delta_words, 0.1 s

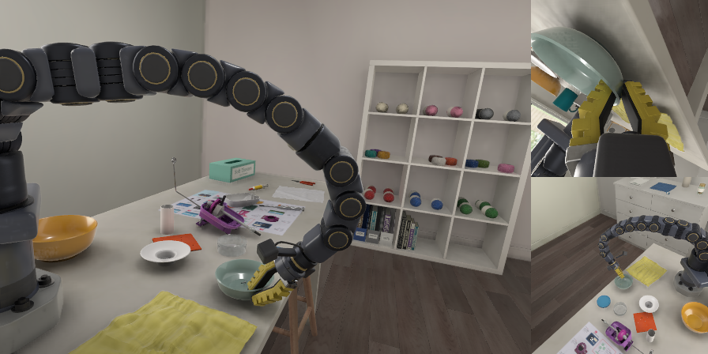R 10 312 491, -64 75 16, 36 48 -80, 0. Camera 1081, 1 22 98, 100 -7 0

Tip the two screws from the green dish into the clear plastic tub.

R up 15 tipaway 0 close 1
